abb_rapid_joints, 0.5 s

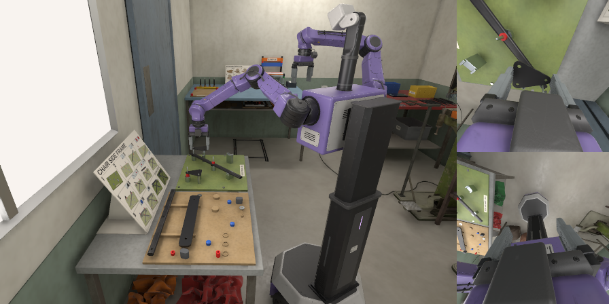R joints 151 24 72 99 2 -114 105, 357 -37 463, 0 0 -100, 0 -100 0, 94. L joints 116 -2 -47 83 70 -67 111, 506 495 123, -1 0 -100, 47 88 0, 78. Torso joints 777. Base. Camera -743 992 702, 80 -43 -41, -47 -88 1
T_ROB_R: MoveAbsJ [150.7,24.0,72.0,99.1,2.5,-114.1,105.2], vmax, fine, tool0;
T_ROB_R: g_MoveTo 94.0;
T_ROB_L: MoveAbsJ [115.8,-2.1,-46.7,83.2,70.4,-66.5,111.1], vmax, fine, tool0;
T_ROB_L: g_MoveTo 77.5;
Set_torso [777.3];
Set_base [0.0,0.0,0.0];

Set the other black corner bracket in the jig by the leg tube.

T_ROB_R: MoveAbsJ [150.8,24.0,72.0,99.0,2.6,-114.3,105.2], vmax, fine, tool0;
T_ROB_L: MoveAbsJ [110.2,-0.2,-45.4,68.1,69.8,-72.1,123.1], vmax, fine, tool0;
T_ROB_L: g_MoveTo 67.3;
